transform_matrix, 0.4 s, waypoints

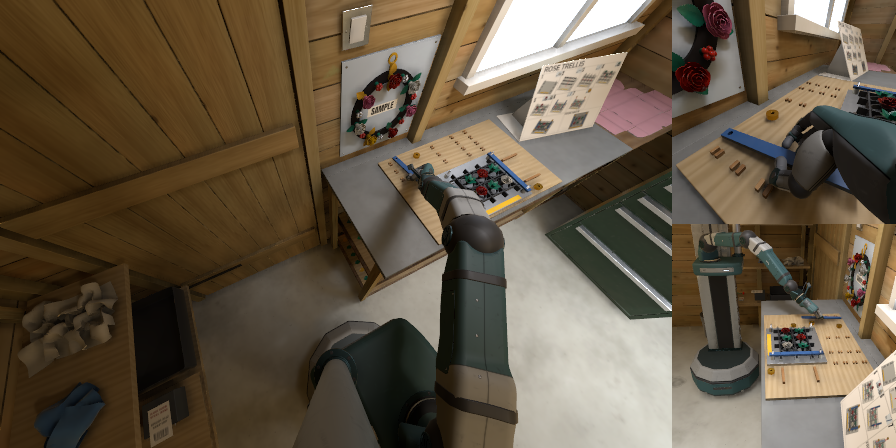R 542 644 830, -10 62 -78, 98 21 3, 7, tips 16 31 107, 18 61 109, 6 45 63. Base. Head 63 63. Camera -31 230 1585, 21 41 -89, 89 -45 0
matrix: -0.181 0.978 -0.103 0.542 0.760 0.206 0.616 0.644 0.624 0.033 -0.781 0.830; gripper: 0.007; thumb: 0.016 0.031 0.107; index: 0.018 0.061 0.109; middle: 0.006 0.045 0.063
base: 0.000 0.000 0.000
head: 1.099 1.098

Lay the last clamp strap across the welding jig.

matrix: -0.187 0.977 -0.105 0.542 0.758 0.212 0.617 0.643 0.625 0.035 -0.780 0.816; gripper: 0.000; thumb: 0.019 0.052 0.094; index: 0.023 0.040 0.094
